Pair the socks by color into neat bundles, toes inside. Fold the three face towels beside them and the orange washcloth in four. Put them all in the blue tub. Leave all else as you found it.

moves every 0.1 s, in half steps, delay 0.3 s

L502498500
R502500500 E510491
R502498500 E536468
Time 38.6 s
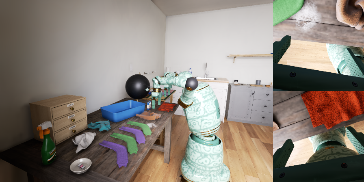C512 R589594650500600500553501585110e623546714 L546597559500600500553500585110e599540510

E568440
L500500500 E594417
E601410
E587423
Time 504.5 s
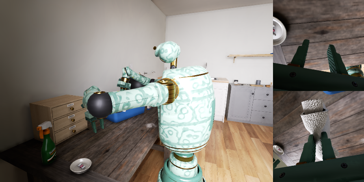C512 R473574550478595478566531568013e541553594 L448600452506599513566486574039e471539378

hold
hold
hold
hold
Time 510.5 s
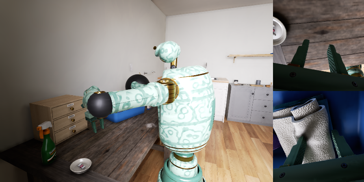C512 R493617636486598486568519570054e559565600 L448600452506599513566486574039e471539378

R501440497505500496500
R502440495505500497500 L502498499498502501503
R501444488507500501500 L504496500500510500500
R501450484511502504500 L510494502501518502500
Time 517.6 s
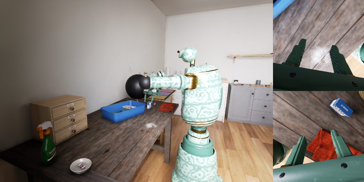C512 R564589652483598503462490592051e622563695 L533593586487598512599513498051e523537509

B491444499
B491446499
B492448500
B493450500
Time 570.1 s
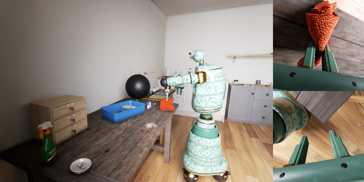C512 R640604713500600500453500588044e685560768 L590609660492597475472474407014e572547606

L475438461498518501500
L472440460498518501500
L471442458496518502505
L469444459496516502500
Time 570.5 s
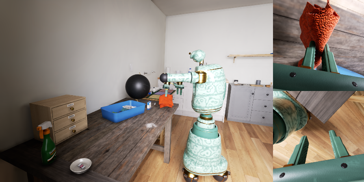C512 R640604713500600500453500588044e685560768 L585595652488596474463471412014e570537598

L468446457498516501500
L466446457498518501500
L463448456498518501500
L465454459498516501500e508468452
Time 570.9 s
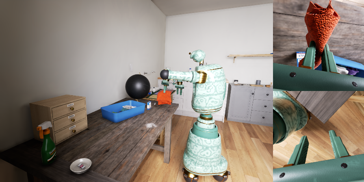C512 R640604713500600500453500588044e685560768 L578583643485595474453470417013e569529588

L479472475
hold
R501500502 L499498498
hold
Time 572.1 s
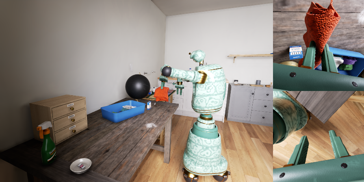C512 R640604713500600500453500588044e685560768 L571573635482595475444470423013e571523578

hold
hold
hold
hold
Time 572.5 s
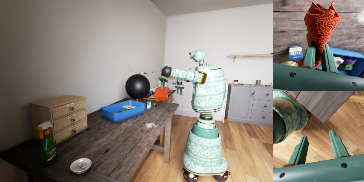C512 R640604713500600500453500588044e685560768 L571574635483595475444470423013e571523578

hold
hold
hold
hold
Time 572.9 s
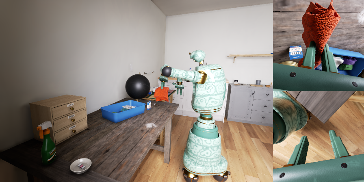C512 R640604713500600500453500588044e685560768 L571574635483595475444470423013e571523578

hold
hold
hold
hold
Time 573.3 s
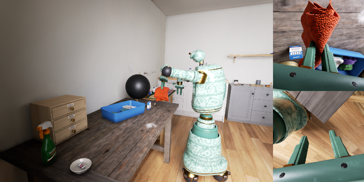C512 R640604713500600500453500588044e685560768 L571574635483595475444470423013e571523578

hold
hold
hold
hold
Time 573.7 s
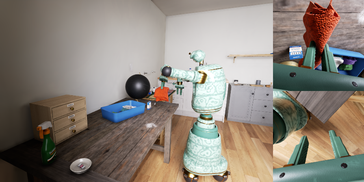C512 R640604713500600500453500588044e685560768 L571574635483595475444470423013e571523578

hold
hold
hold
hold
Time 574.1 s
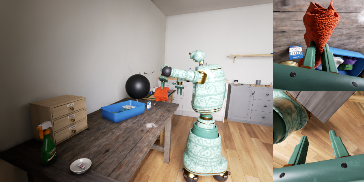C512 R640604713500600500453500588044e685560768 L571574635483595475444470423013e571523578

hold
hold
hold
hold
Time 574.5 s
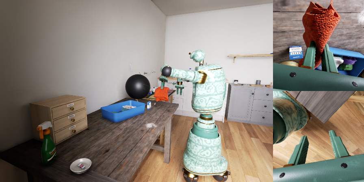C512 R640604713500600500453500588044e685560768 L571574635483595475444470423013e571523578

hold
hold
hold
hold
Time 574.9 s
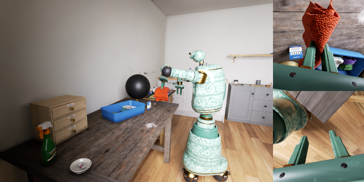C512 R640604713500600500453500588044e685560768 L571574635483595475444470423013e571523578

hold
B500504500
B500513500
B500524500
B500534500
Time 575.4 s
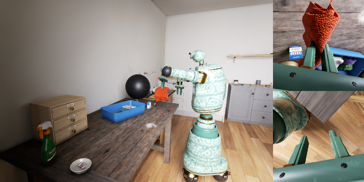C512 R640605713500600500453500588044e685560768 L571573635482595475444470423013e570523577

B500542500
B500550500
B500555500
B500557500
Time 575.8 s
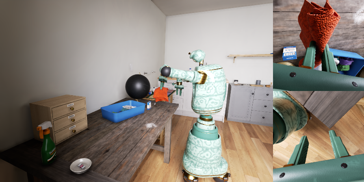C512 R635605702500600500453500588044e679560755 L566573625482595475444470423013e564523565

B500557500
B500556500
B500552500
B500545500
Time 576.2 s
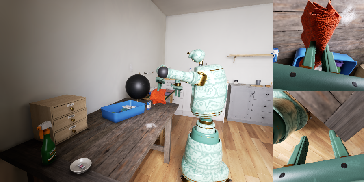C512 R624604680500600500453500588044e668560733 L555574603483595475444470423013e553523543

B500537500
B500528500
B500518500
hold
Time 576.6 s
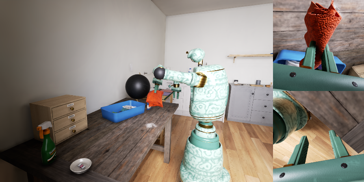C512 R615604661500600500453500588044e659560715 L546574584483595475444470423013e545523525

B503502500
B507501500
B510501500
B514502500
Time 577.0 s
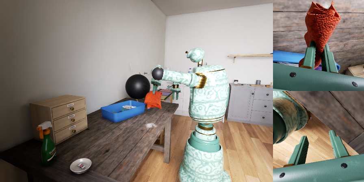C512 R612604655500600500453500588044e657560711 L543574578483595475444470423013e542523521

B518503500
B521503500
B522503500
B524504500
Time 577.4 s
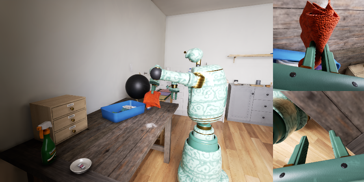C512 R607604657500600500453500588044e651560713 L538573580482595475444470423013e536523523

B525504500
B525504500
B523504500
B521504500
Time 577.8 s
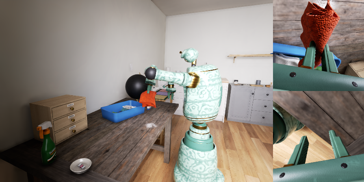C512 R598604660500600500453500588044e641560716 L528573583482595475444470423013e526523526

B519503500
B517503500
B513502500
B508501500
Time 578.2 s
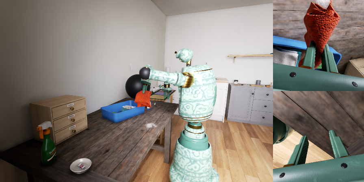C512 R588604663500600500453500588044e632560719 L519574585483595475444470423013e517523528

B504501500
hold
hold
hold
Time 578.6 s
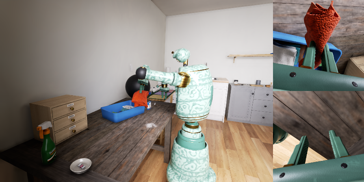C512 R583605664500600500453500588044e628560720 L514574587483595475444470423013e513523529

hold
hold
hold
hold
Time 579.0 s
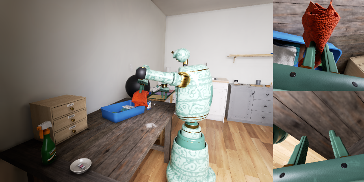C512 R583604664500600500453500588044e628560720 L514574587483595475444470423013e513523529

hold
hold
hold
hold
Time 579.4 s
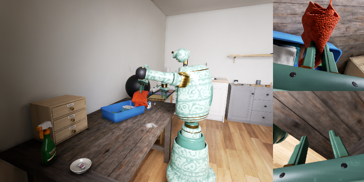C512 R583604664500600500453500588044e628560720 L514574587483595475444470423013e513523529

hold
hold
hold
hold
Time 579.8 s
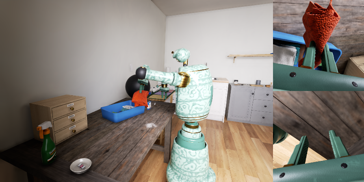C512 R583604664500600500453500588044e628560720 L514574587483595475444470423013e513523529

hold
hold
hold
hold
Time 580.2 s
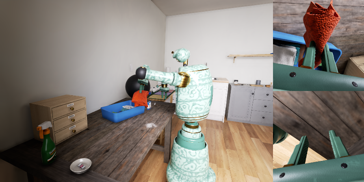C512 R583604664500600500453500588044e628560720 L514574587483595475444470423013e513523529

hold
hold
hold
L467498496501502502500
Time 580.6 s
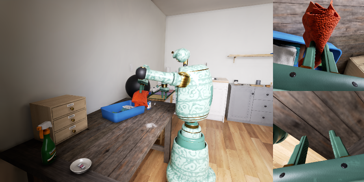C512 R583604664500600500453500588044e628560720 L514574587483595475444470423013e513523529

L433496494502504504500
L421498492504506503500
L422498491502508504500e500514487
L425498492503506505500e500510491
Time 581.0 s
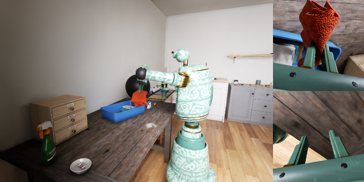C512 R583604664500600500453500588044e628560720 L507573586482595476443470423013e513525528

L428496493503506505500e498520496
L427498491503506505500
L427498491503506505500
L429498490504506505500
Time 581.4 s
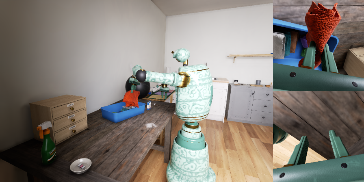C512 R583604664500600500453500588044e628560720 L490573584479595478441470425013e513529526

L431498491504506505500
L433498490503506505500
L436498491503506505500
L436498491503506505500
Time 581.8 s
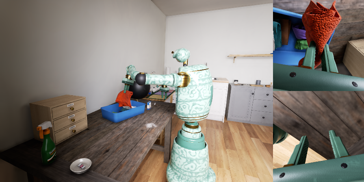C512 R583604664500600500453500588044e628560720 L475573582476595481439470427013e513535526

L438500490502506504500
L439502489502506504500
L439502489502506504500
L439504489502506504500
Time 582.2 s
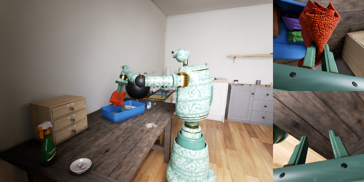C512 R583604664500600500453500588044e628560720 L460573580473595483437470429013e512539530

L441504488503504505500
L444506489503504505500
L444506489502506504500
L446506490502506504500
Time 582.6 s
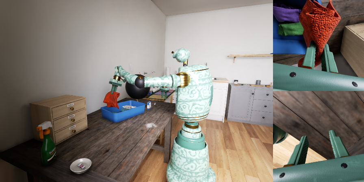C512 R583604664500600500453500588044e628560720 L447574577472595485435470430013e512541535

L451506490503506505500
L469502495
hold
hold
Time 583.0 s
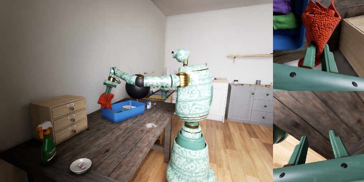C512 R583605664500600500453500588044e628560720 L436576574470595488433470432013e512539543

hold
hold
hold
hold
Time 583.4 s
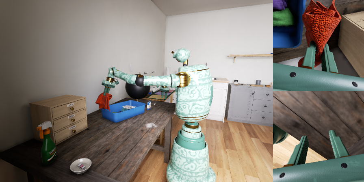C512 R583604664500600500453500588044e628560720 L434576574468594488433469432013e512539544

hold
hold
hold
hold
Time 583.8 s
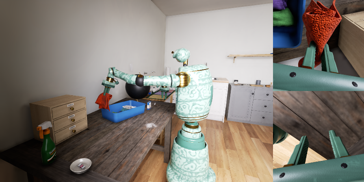C512 R583604664500600500453500588044e628560720 L434576574468594488433469432013e512539544

hold
hold
hold
hold
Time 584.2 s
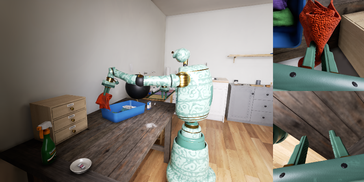C512 R583604664500600500453500588044e628560720 L434576574468594488433469432013e512539544

hold
hold
hold
hold
